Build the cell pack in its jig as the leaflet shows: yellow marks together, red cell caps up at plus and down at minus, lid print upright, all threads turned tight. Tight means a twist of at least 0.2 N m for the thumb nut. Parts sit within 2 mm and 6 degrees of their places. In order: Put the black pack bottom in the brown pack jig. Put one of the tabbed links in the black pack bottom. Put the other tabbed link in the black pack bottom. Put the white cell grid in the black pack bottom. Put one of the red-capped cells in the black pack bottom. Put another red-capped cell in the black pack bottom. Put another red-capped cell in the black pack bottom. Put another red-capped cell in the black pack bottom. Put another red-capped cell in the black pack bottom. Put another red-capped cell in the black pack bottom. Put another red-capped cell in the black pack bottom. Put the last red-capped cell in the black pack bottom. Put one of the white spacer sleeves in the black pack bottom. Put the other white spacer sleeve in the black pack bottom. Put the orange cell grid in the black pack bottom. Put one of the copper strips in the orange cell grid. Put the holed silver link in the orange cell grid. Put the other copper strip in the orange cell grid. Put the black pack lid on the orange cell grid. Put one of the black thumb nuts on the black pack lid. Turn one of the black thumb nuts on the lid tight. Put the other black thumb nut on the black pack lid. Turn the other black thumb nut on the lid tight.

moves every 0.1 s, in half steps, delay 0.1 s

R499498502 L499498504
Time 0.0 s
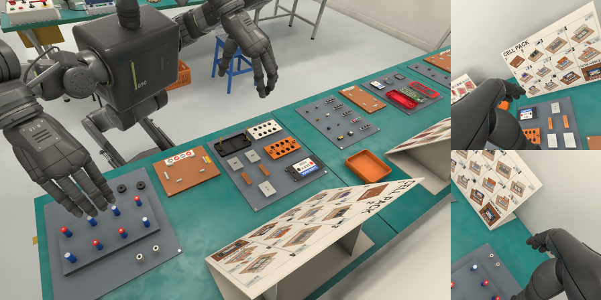C548 R443592312500600500579500438096t515488623i521606624m504606625r487607622l472604602e350568342 L513575370500600500421500562096t515512623i521394624m504394625r487393622l472396602e524551455

R501504502 L501504502e506518490
R502518501e503522495 L502520501e515546477
R504536501501500502500e506542492 L504540499501500502500e524578465
R504550499e507564488 L506552498e529594461
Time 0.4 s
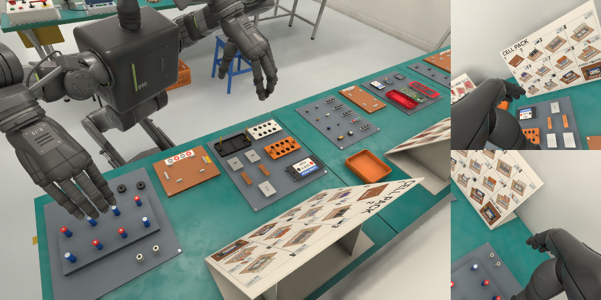C548 R443595312500600500579500438096t515488623i521606624m504606625r487607622l472604602e351570341 L513578370500600500421500561096t515512623i521394624m504394625r487393622l472396602e526555453

R504560499e508578483 L506562498e529600459
R502552501e508576483 L502554501e523588463
R501542504e509568485 L499544502502500499500e517572469
R499534504500500500500e509562487 L497536505e513562470
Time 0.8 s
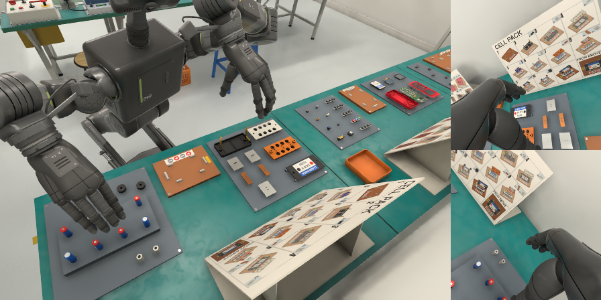C548 R444607311499600501579501438096t515488623i521606624m504606625r487607622l472604602e352584339 L515590369499600500421499561096t515512623i521394624m504394625r487393622l472396602e532574446

R497536505e509564487 L497536505e512558474
R499536504e511564487 L499536504e512550482
R499536502e511566487 L499536502e511538489
R497534505e511568487 L497532505e511530495
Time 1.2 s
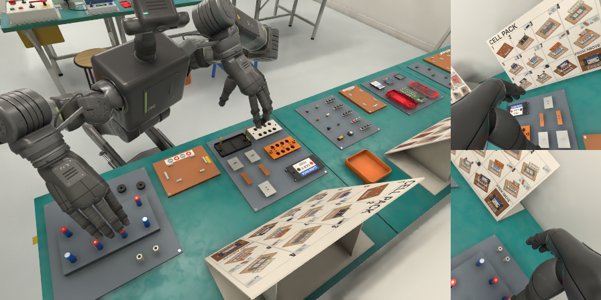C548 R444616311499600501579501438096t515488623i521606624m504606625r487607622l472604602e354600335 L514598369499600501421499562096t515512623i521394624m504394625r487393622l472396602e535588441

R495524505e511564489 L496524507498500501500e507526496
R494508508498500499500e509544494 L492506508498500499500e501514496
R495496505 L494494508
R495490505
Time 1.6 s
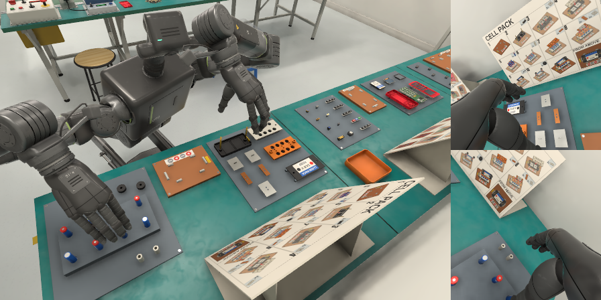C548 R443619312500600500579500438096t515488623i521606624m504606625r487607622l472604602e356609334 L514602370500600500421500561096t515512623i521394624m504394625r487393622l472396602e536591441

hold
hold
hold
B500501499
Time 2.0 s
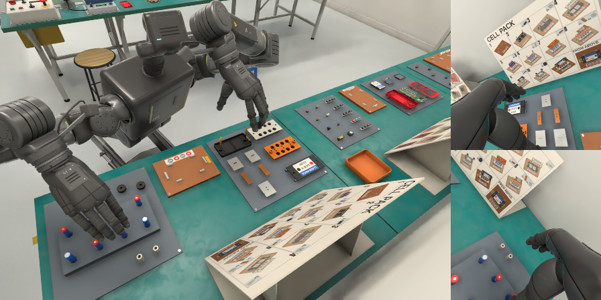C548 R443619312500600500579500438096t515488623i521606624m504606625r487607622l472604602e356609334 L513601370500600500421500561096t515512623i521394624m504394625r487393622l472396602e536590441

B496505490
B491512474
B485520456
B480527442
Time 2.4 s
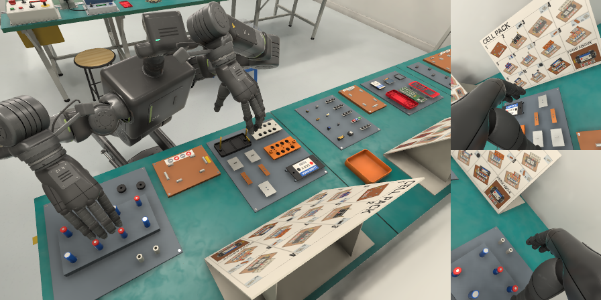C548 R436619314500600500576500435096t515488623i521606624m504606625r487607622l472604602e352609339 L509601369500600500424500565096t515512623i521394624m504394625r487393622l472396602e535591440

B477531434
B476533430
B477532430
B479529437
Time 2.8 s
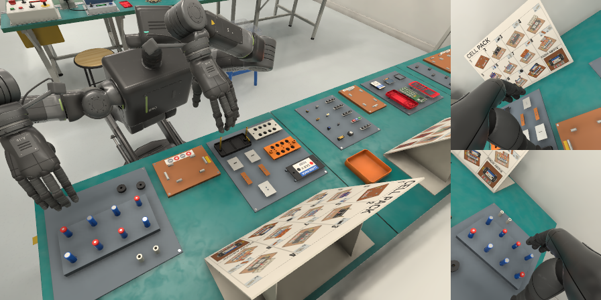C548 R407618333500600500560500420096t515488623i521606624m504606625r487607622l472604602e329609377 L490601371500600500440500580096t515512623i521394624m504394625r487393622l472396602e531591433

B483524448
B488517464
B493509481
hold
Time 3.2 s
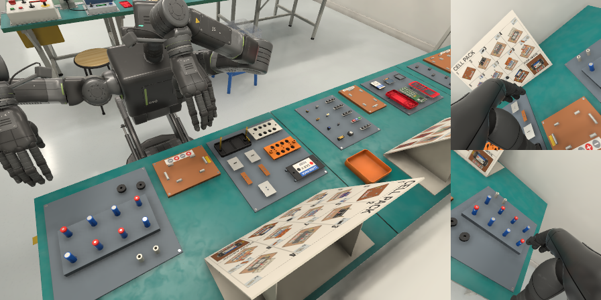C548 R394618345500600500551500414096t515488623i521606624m504606625r487607622l472604602e321609397 L481601373500600500449500586096t515512623i521394624m504394625r487393622l472396602e527591430

hold
hold
hold
hold
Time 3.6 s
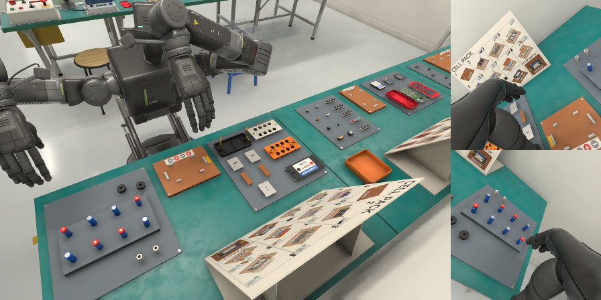C548 R394619344500600500551500414096t515488623i521606624m504606625r487607622l472604602e321609397 L481601372500600500449500586096t515512623i521394624m504394625r487393622l472396602e527591430

hold
hold
R501498502 L501498502
hold
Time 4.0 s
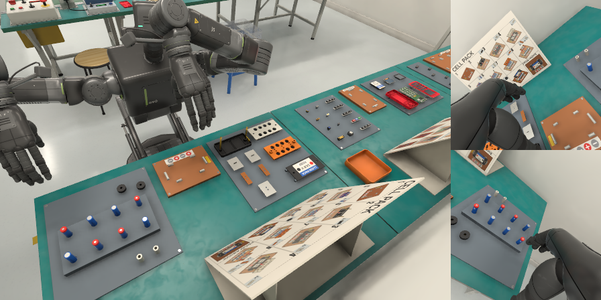C548 R394619344500600500551500414096t515488623i521606624m504606625r487607622l472604602e321609397 L481601372500600500449500586096t515512623i521394624m504394625r487393622l472396602e528591430

Li501500500r500513502l500503502
Li502500500m501500500r500540494l502524507
Li502500500m502500500r502560468l506556494
Lr503549450l507560465
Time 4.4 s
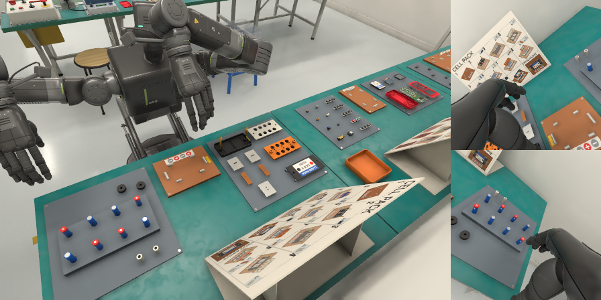C548 R394619344500600500551500414096t515488623i521606624m504606625r487607622l472604602e321609397 L481601373500600500449500586096t515512623i523395624m505394625r487425619l473413609e528591430

Lr503522455l504535454
Ll501507469
hold
Lr500500498l501500497
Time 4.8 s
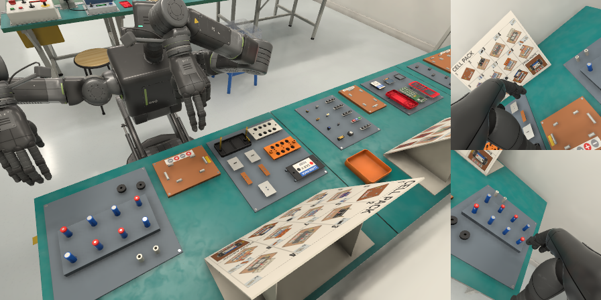C548 R394619344500600500551500414096t515488623i521606624m504606625r487607622l472604602e321609397 L481601372500600500449500586096t515512623i523394624m506394625r490460568l478461564e528591430

Rm500497500 Lr500500499l501500498
Ri498500500m500480498r500487501l500497502
Ri496500500m501453483r500460494l502476507 Ll500500498
Ri495500500m502445459r502440468l506444494
Rm502463455r503451451l507441464
